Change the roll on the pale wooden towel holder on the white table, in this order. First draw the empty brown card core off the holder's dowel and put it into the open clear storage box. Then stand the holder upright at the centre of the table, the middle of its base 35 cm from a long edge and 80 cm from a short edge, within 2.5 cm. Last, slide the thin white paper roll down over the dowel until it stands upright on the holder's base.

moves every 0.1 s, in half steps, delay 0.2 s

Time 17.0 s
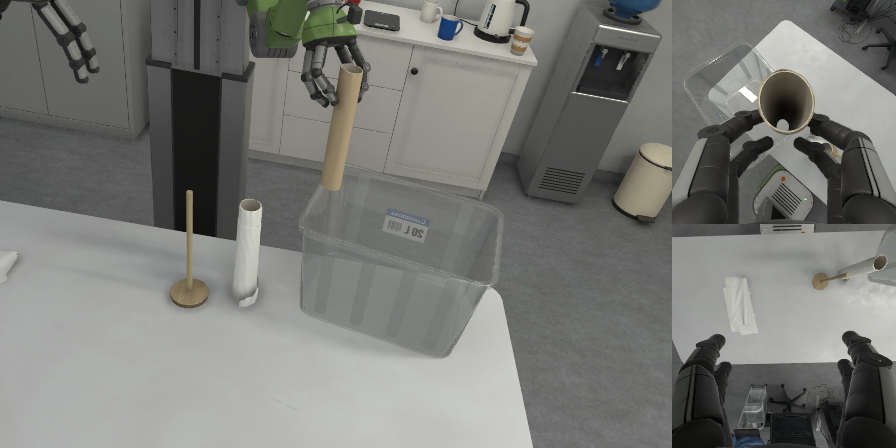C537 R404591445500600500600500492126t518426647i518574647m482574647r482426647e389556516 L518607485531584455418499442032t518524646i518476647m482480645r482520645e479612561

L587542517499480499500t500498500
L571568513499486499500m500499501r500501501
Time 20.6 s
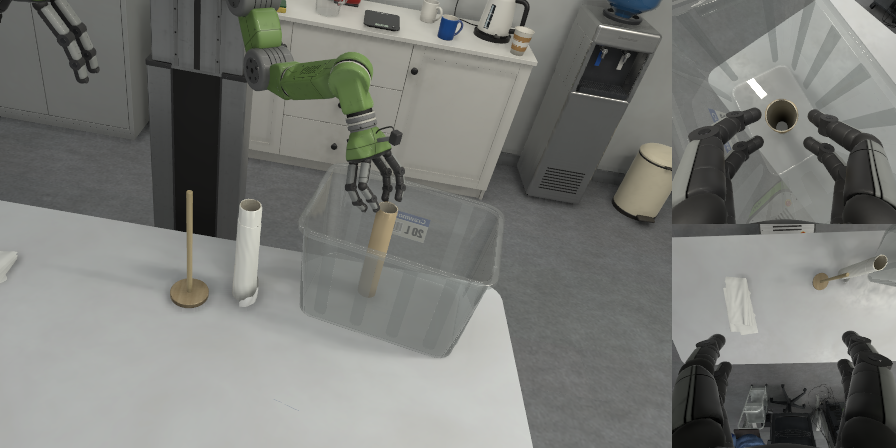C537 R404591445500600500600500492126t518426647i518574647m482574647r482426647e389556516 L544660489538584461428500430052t518534646i518466647m482467646r482533646e478635572

L415468490500524500500
L405484489500530500500
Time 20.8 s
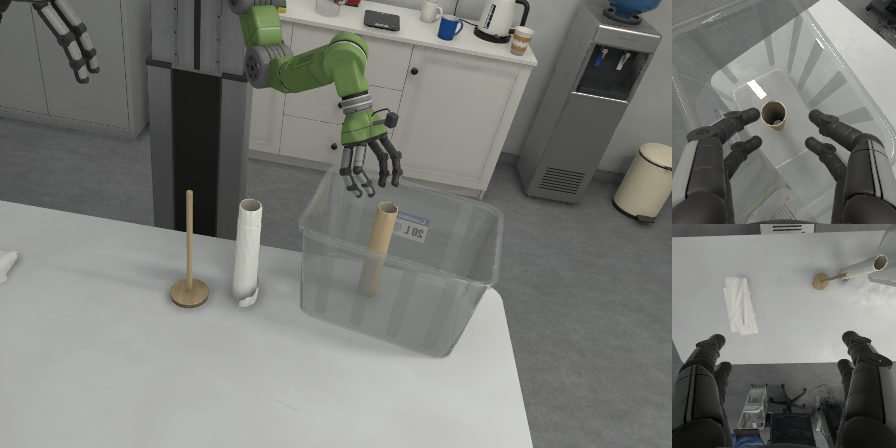C537 R404591445500600500600500492126t518426647i518574647m482574647r482426647e389556516 L539652488537584460427500432054t518535646i518465647m482466646r482534646e478633571

L398494487501532501500
L395498484501530501500
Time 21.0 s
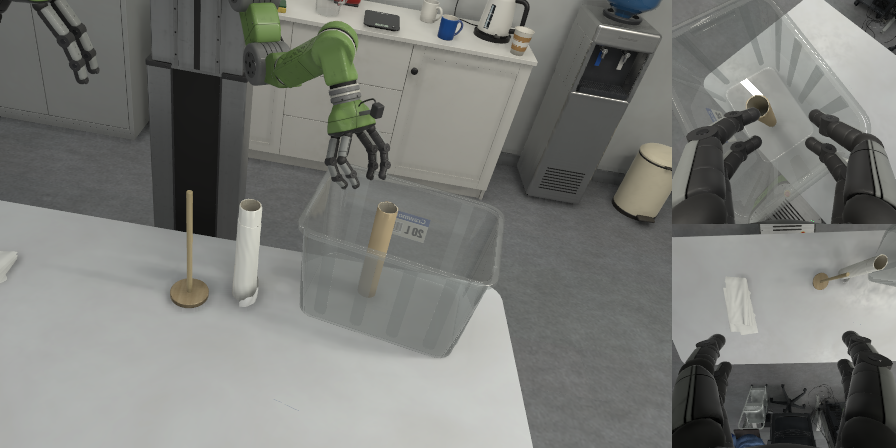C537 R404591445500600500600500492126t518426647i518574647m482574647r482426647e389556516 L531648487534584457422500438054t518535646i518465647m482465646r482535646e476633573

L394500483500528500500
L394502483499528501500
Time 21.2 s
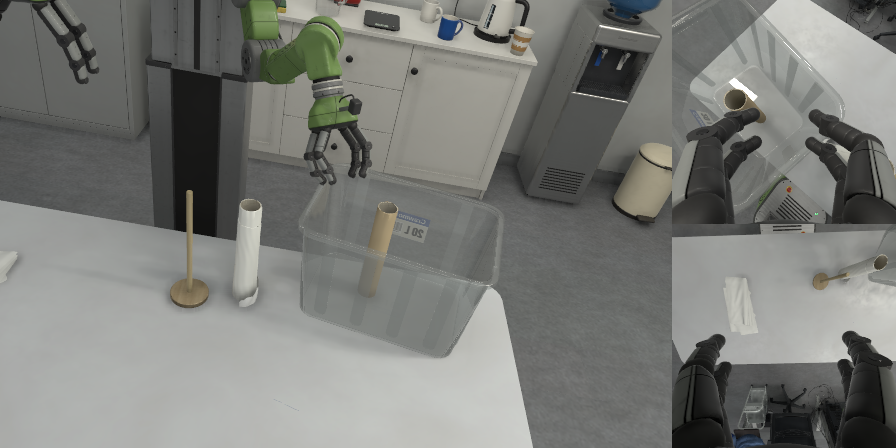C537 R404591445500600500600500492126t518426647i518574647m482574647r482426647e389556516 L520647485529584454415500447054t518535646i518465647m482465646r482535646e474632576

L394502483500528503500
L394500483500528503500
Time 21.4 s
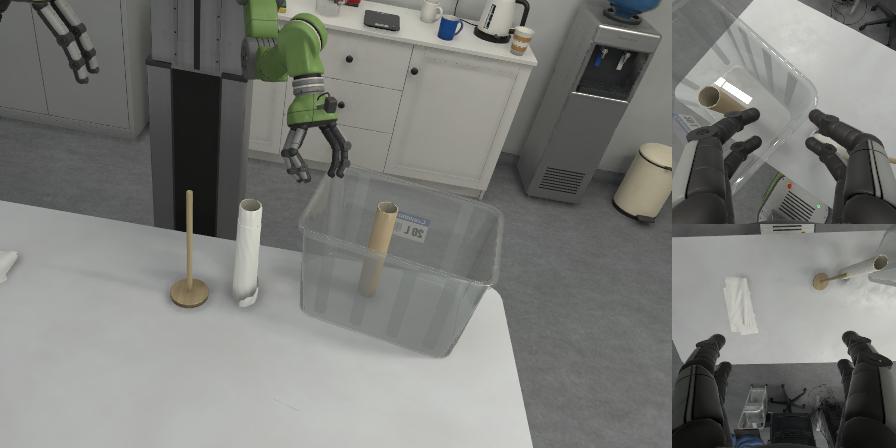C537 R404591445500600500600500492126t518426647i518574647m482574647r482426647e389556516 L509647483525584452410501456054t518535646i518465647m482465646r482535646e473632578

L395500484500528500500
L395502484500528500500
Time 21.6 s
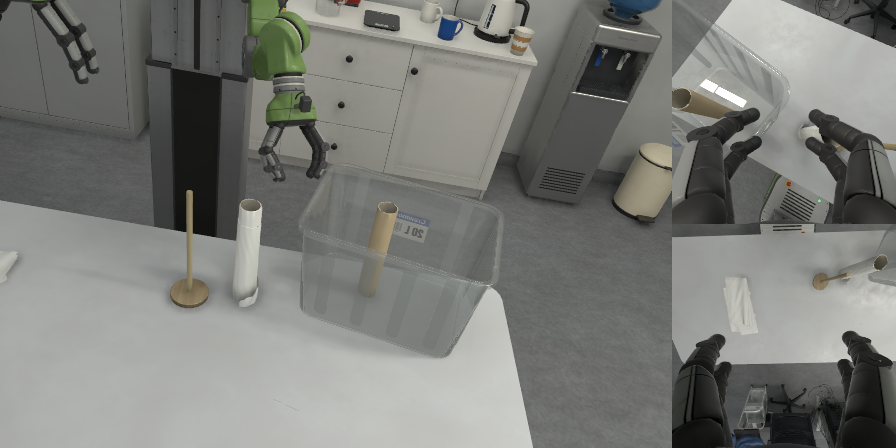C537 R404591445500600500600500492126t518426647i518574647m482574647r482426647e389556516 L498648481519584449406501465054t518535646i518465647m482465646r482535646e473633579

L394502483500528503500
L394502483500528503500
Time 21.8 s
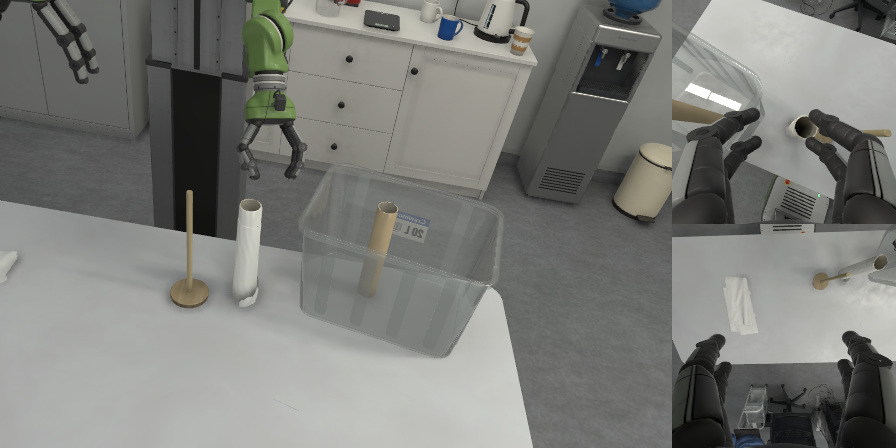C537 R404591445500600500600500492126t518426647i518574647m482574647r482426647e389556516 L487648479515584448403501474054t518535646i518465647m482465646r482535646e473632579

L399500483500526503500
L409500484499524501500
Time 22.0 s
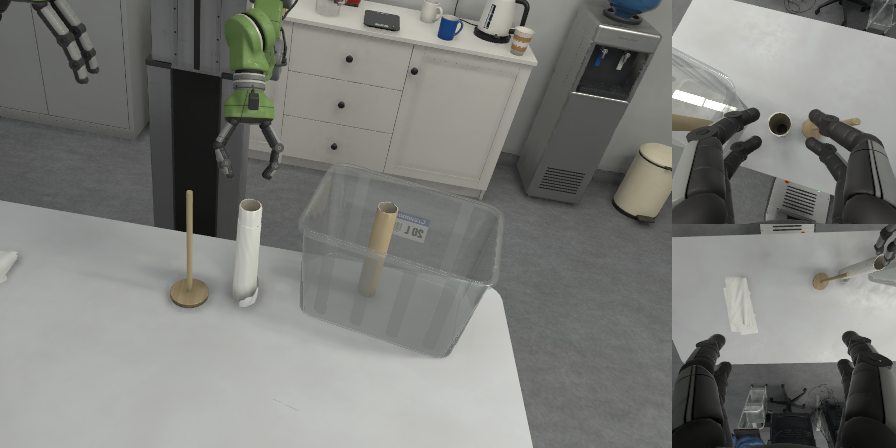C537 R404591445500600500600500492126t518426647i518574647m482574647r482426647e389556516 L476648477509584447401501484054t518535646i518465647m482465646r482535646e473633578

L428500488499520501500
L446500492501514501500
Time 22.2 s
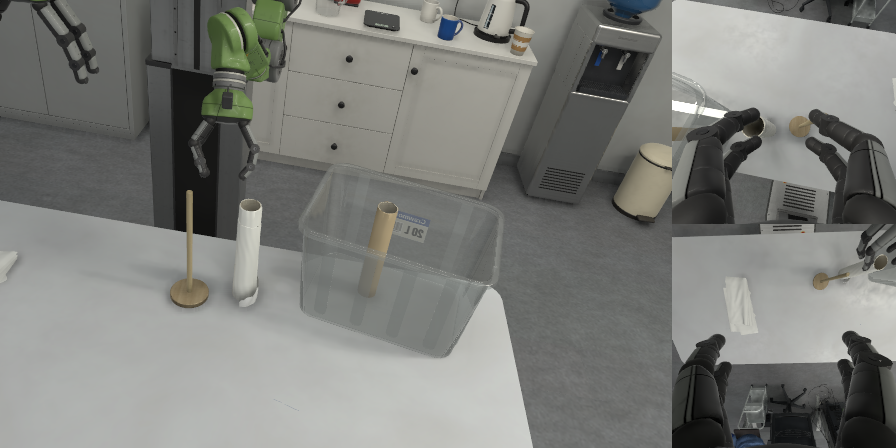C537 R404591445500600500600500492126t518426647i518574647m482574647r482426647e389556516 L465648475504584447400501493054t518535646i518465647m482465646r482535646e473632576

L469500498501508501500
hold
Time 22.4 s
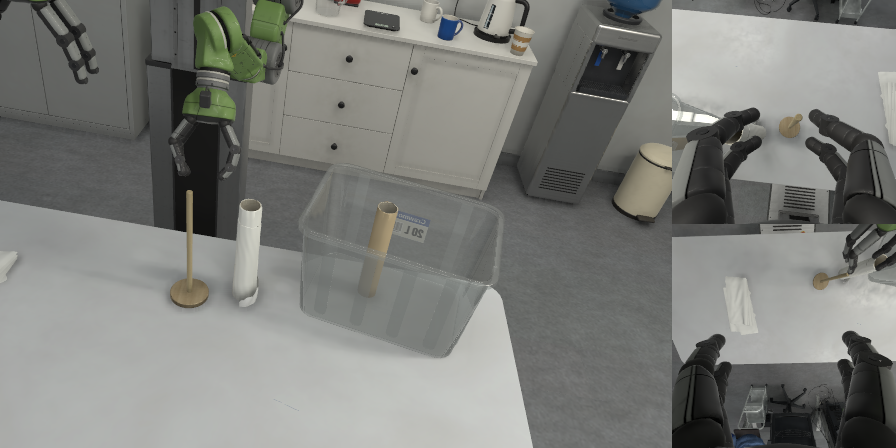C537 R404591445500600500600500492126t518426647i518574647m482574647r482426647e389556516 L457648474500584446400501501054t518535646i518465647m482465646r482535646e472632574

hold
hold
